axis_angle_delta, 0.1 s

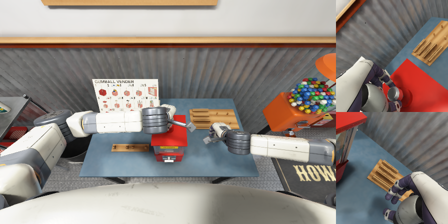R 399 -230 222, 0 0 -100, 100 0 0, 15, tips 15 32 124, 23 62 126, 6 62 126, -10 40 66, -21 39 60. L 410 -7 344, 0 0 -100, -96 26 0, 14, tips 14 -26 124, 15 -64 125, 6 -45 63, -10 -43 56, -22 -41 51. Base. Head 0 56. Camera 121 0 863, 56 0 -83, 0 -100 0

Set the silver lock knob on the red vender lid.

right position: 0.0 0.0 0.0; gripper: 1.5; thumb: 0.0 0.0 0.0; index: 0.0 0.0 0.0; middle: 0.0 -0.1 0.0; ring: 0.0 0.0 0.0; little: 0.0 0.0 0.0
left position: 0.0 -0.1 -0.3; gripper: 0.1; thumb: 0.0 -1.4 -0.3; index: 0.2 1.4 -0.4; middle: 0.0 0.1 0.0; ring: 0.0 0.0 0.0; little: 0.0 0.0 0.0
base: 0.0 0.0 0.0
head: -0.1 0.0
